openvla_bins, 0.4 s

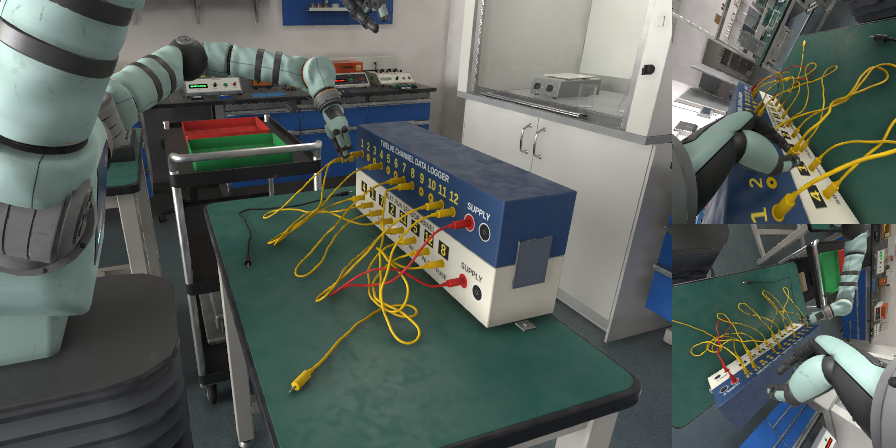R 54 -268 641, 56 82 12, -30 7 95, 9, tips 13 24 104, 13 54 105, 5 37 63. L 18 -152 1109, 25 88 41, -33 -32 89, 1, tips 14 -30 105, 13 -51 105, 6 -38 53. Base. Camera 458, -1 -92 -39

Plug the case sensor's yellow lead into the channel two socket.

128 128 128 128 128 128 28 128 128 128 128 128 128 128 128 128 130 129 129 128 128 128 0 128 128 128 128 128 128 128 128 128 128 128 128
